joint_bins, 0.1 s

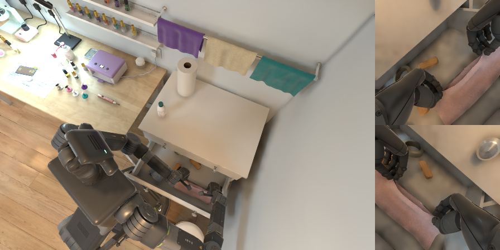R joints 30 61 -62 83 79 -33 -16, 382 -360 61, -26 0 -97, 84 49 -22, 1, tips 17 41 123, 21 58 125, 3 57 125, -12 52 122, -28 54 110. L joints 41 -12 -92 65 9 -74 100, 327 -191 61, -20 -15 -97, -97 -11 21, 0, tips 17 -44 122, 22 -59 126, 4 -56 125, -12 -51 122, -28 -53 109. Torso joints 217. Base. Camera 148 -302 1397, 33 25 -91, 69 -73 5

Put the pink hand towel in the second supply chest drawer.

128 127 128 126 130 129 126 0 128 128 128 128 128 128 128 128 128 128 128 128 128 128 128 128 128 128 127 127 130 127 0 128 128 128 128 128 128 128 128 128 128 128 128 128 128 128 128 128 128 128
